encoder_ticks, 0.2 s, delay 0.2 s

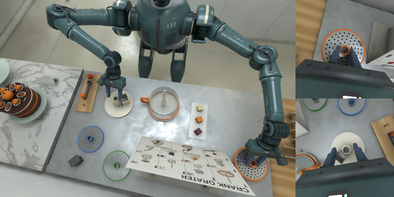R joints 130 42 -124 123 -98 68 87, 464 -178 917, 48 -7 -87, -13 -99 1, 52. L joints 100 55 -112 52 -74 50 -5, 653 517 859, 55 1 -84, 1 -100 -1, 29. Torso joints 265. Base. Camera 742 106 1648, -37 -14 -92, -19 98 -7
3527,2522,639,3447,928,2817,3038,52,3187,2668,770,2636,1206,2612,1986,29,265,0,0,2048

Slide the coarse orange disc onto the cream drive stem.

3527,2522,638,3448,928,2817,3038,52,3328,2642,748,2603,1219,2745,1981,0,265,0,0,2048
